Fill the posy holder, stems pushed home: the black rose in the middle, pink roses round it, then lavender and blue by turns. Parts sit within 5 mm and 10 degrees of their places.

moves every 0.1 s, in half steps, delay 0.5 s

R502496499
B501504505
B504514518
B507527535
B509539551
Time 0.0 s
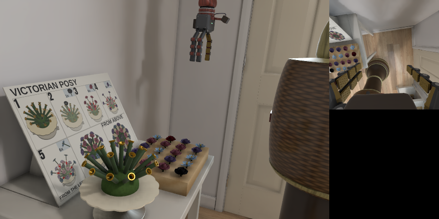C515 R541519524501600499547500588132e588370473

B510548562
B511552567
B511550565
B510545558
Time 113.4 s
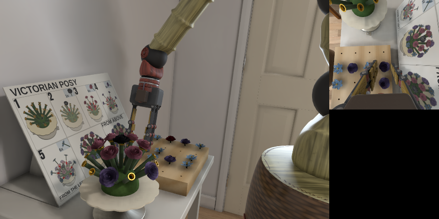C515 R486582440489595471407500537043e555438425

hold
hold
hold
hold
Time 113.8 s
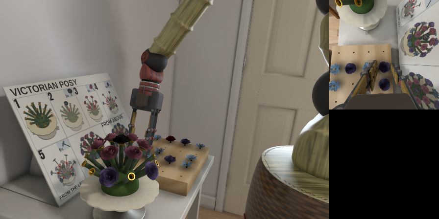C515 R486583440489595471407500537043e555438426

hold
hold
R502494498500500500497
R502480498500500500497
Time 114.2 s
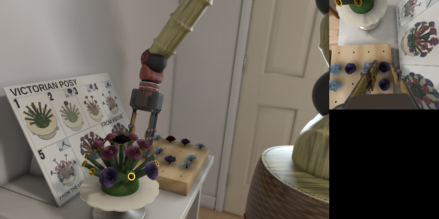C515 R486583440489595471407500537036e555438426

R502460500
R502430500502502500500
R501404496502502498500
R493388489504504491500
R488386482507508484500
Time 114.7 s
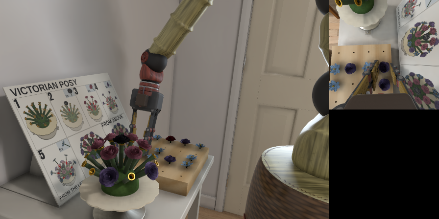C515 R486582440489595471407500537034e556437425

R481390469510510479500
R476396456510512479500
R471404441512512479500
R466414432511512477500
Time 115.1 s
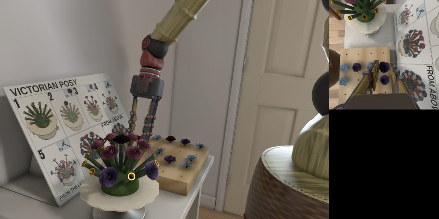C515 R486567440489595472407501538034e563430419

R463428418511512477500
R460442411512514479500
R456456403514514479500
R455468399514514479500
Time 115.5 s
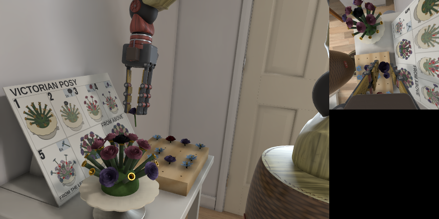C515 R481544433501598480412510546034e566424411

R455486397514512479500
R454500395512512481500
R455516397513512483500
R458530401515512482500
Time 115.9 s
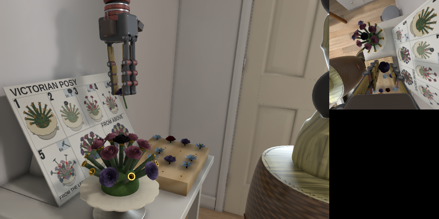C515 R473530416515598489419519555034e558426404

R461548408515512482500
R465562418513512485500
R473572434512510487500
R481572453510508490500
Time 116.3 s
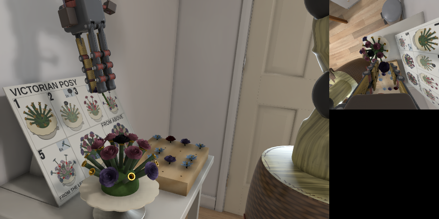C515 R462528394529596497427524564034e542434395

R490558474507506492500
R497536488
R502514498500502500500
R504504499500500500500
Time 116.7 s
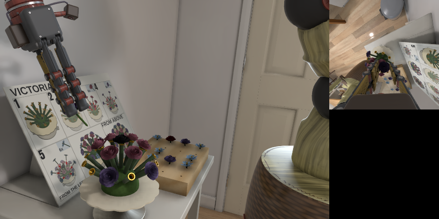C515 R453539375541591505436524573034e525449385

hold
hold
hold
hold
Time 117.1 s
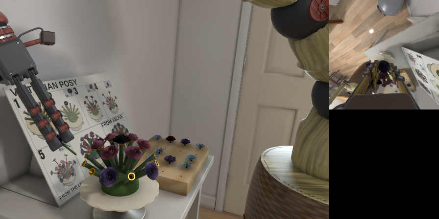C515 R451550370546589508440524576034e519456382

hold
hold
R503496503
R503496505
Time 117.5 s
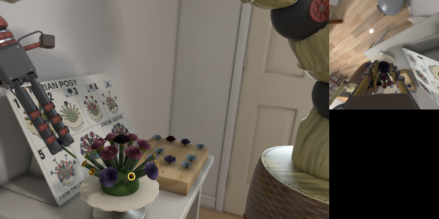C515 R451551370546588508440524576034e519457381

hold
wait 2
R507502505498502502500
R514508509495504503500
R519510510
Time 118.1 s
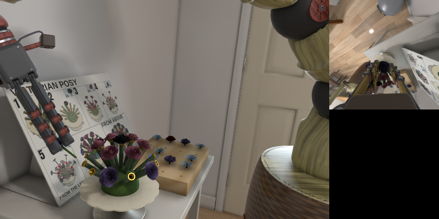C515 R451550370546588508440524576034e519457382

R519508510498500502500
R518510508
R516510509500500500500
R514510507501500496500
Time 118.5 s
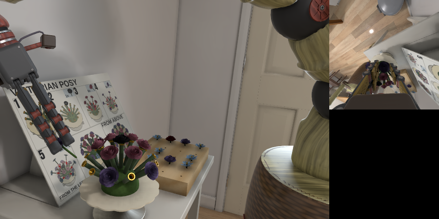C515 R451551371545589507440524577034e520455383

R512512508504500491500
R514518507507500486500
R518520508505500487500
R523522509504500491500
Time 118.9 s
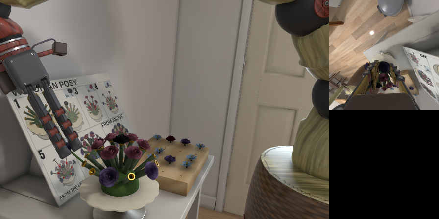C515 R455554372544589505441525577034e522453384

R523516511
R516506509
R512502508
R510502508502500498500
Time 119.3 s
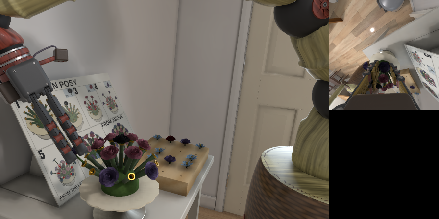C515 R457558373551586508442527577034e519458383

R508498507
hold
hold
R502496502500500500500
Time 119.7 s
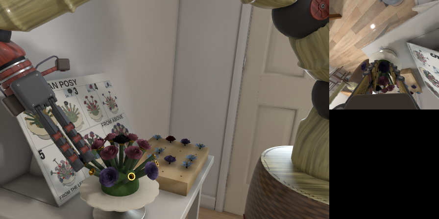C515 R460561374553585509443527578034e519457383

hold
hold
hold
R502496502500500500500
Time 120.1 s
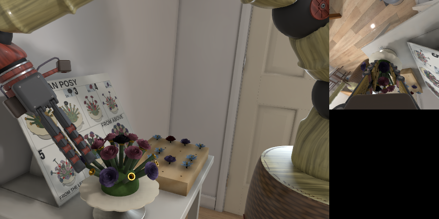C515 R460562375553584509443527578034e519458383

hold
hold
hold
R502496502500500500505
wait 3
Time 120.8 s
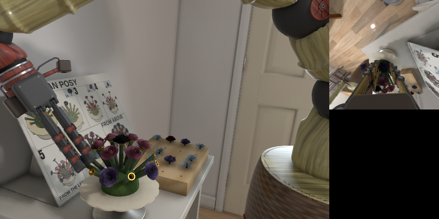C515 R460562375553584509444528578034e519458383

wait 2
R500494502
R496482501
R493464504502500502500
R496434511504506509500
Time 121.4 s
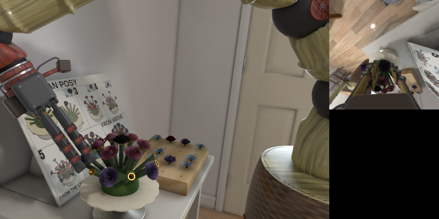C515 R460561374553584509444528578039e519458383

R507412521503510516503
R531406540505514521500
R552422558506518525500
R565440572506520527500
R573460578505520530500
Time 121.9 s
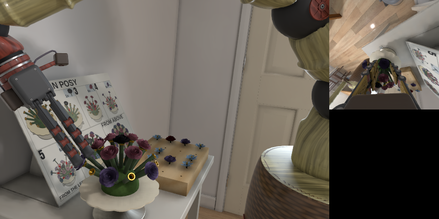C515 R459555375552585509444525579039e521455384

R575478580505520530500
R577492581503522530500
R579504579502524528500
R579516579500524529500
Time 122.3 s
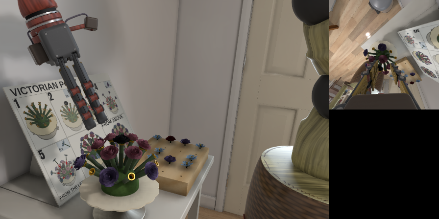C515 R468539386536593507451512587041e541435390

R577528577500524529500
R574540574500522529500
R569554569498522529500
R563566564496522530500
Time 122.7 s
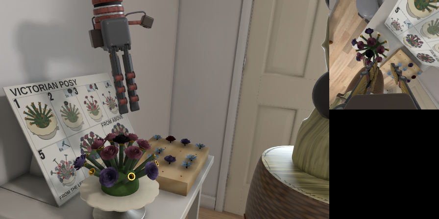C515 R482537401518598505463502593042e562424396

R555576555496522528500
R547584547495520526500
R536586533495518522500
R526580523496514517500
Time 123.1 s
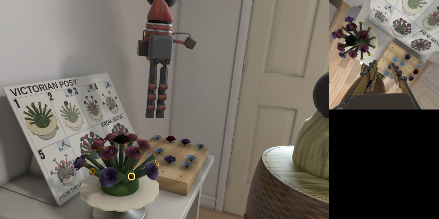C515 R500546418494600503482496598042e590419400

R515558513499510513500
R508534508500506508500
R505512503
R502502502
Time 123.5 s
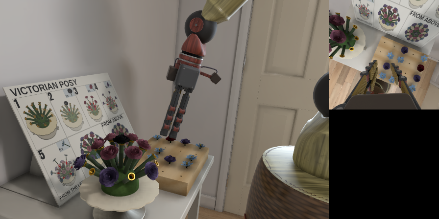C515 R510564428475597501498499600042e595421401

hold
hold
hold
hold
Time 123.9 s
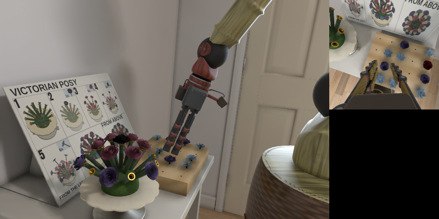C515 R512573430469595501503500600042e593425402

hold
hold
R502498500
hold
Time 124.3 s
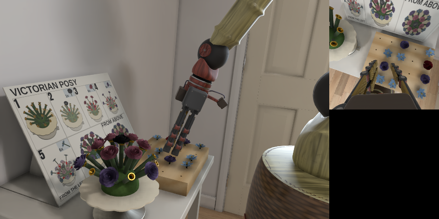C515 R512573429469595501503500600042e593425403

R502498500
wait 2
R502514502
R502528502
R504538501
R502536502
R502524502
R502510500
R502502500
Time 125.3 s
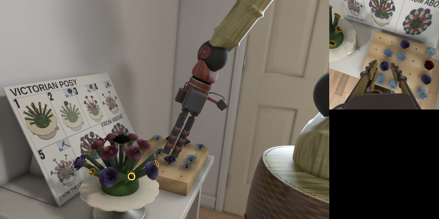C515 R512577429469595501503500600042e590427404

R502500502498500500500
R502498502
R502496502500500500489
R502496500
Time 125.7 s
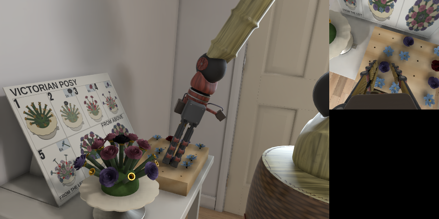C515 R512583430469595501503500600042e587430405

hold
hold
hold
hold
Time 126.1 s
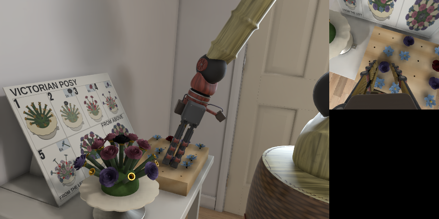C515 R512583430469595501503500600042e588431405

R502496502
R502482502500500500497
R502462500
R502432500
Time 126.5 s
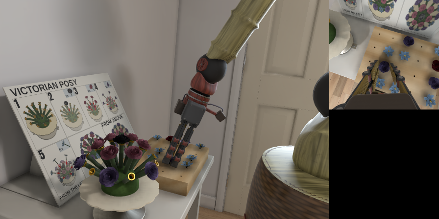C515 R512583429469595501503500600034e587430405

R498410498497502497500
R474404492491504488500
R449412481485508479500
R426428471482510473500
